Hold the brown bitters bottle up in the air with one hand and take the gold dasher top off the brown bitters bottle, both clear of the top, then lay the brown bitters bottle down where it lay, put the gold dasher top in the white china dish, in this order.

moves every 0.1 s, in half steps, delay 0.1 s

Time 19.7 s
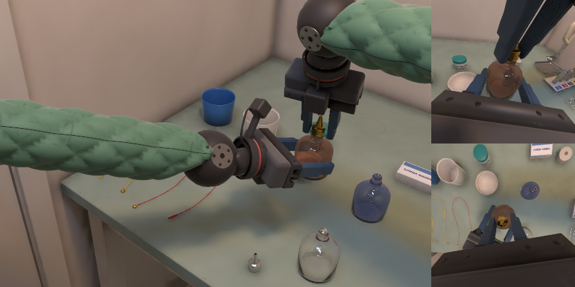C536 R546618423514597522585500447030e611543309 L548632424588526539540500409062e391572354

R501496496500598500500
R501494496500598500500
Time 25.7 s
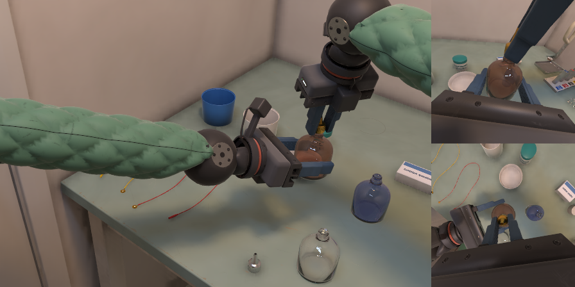C536 R546617424493597524596500529020e615568302 L548632425588526539540500409062e391572354

R501494496
R501484496
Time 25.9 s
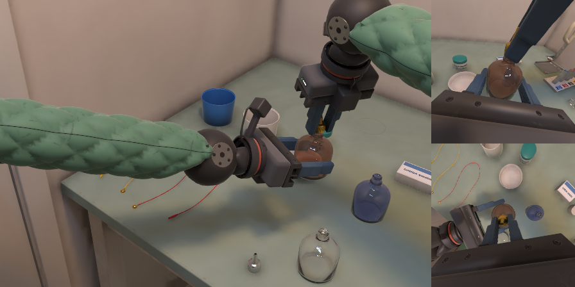C536 R546617423493597524596500529020e615568302 L548632425588526539540500409062e391572354

R499472496
R499458502
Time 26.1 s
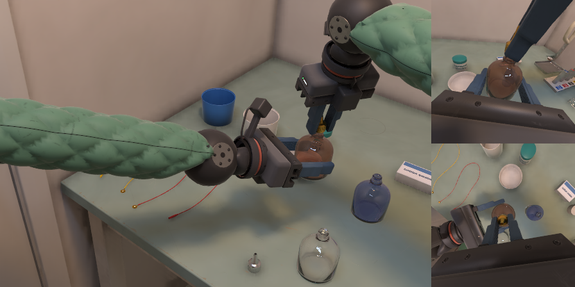C536 R546616423493597524596500529020e615568302 L548632425588526539540500409062e391572354

R501452512500504500500e492420521 L499496496
R504478534500510500500e479376535 L499510496
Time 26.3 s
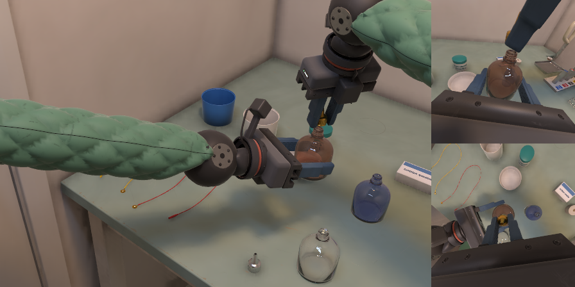C536 R546612424493597525596500529020e615565302 L548632425588526539540500409062e390572354

R504514557500514500500e462352557 L501524496
R506530573502518499500 L499540496
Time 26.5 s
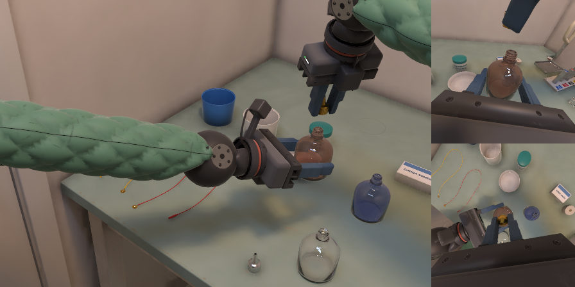C536 R546610427494597524597500526020e614555305 L548633425588526539540500408062e390574354

R506540573502518501500 L499552496
R506546573502518501500 L501562496
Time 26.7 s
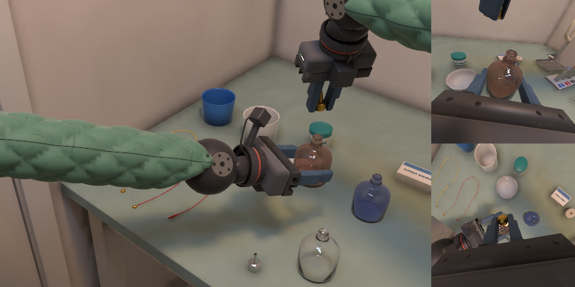C536 R547613435495597525598500520020e609541311 L548637425588526539540500408062e391579354

R507554569502516499500 L501560496
R507566560502516499500 L498554494
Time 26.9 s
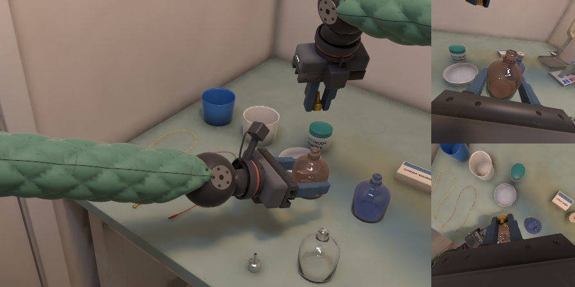C536 R548619444497597525599500514020e604533319 L548644425588526539540500408062e391587352

R505576546502512501500 L498542494
R503576532502508501500 L498528494
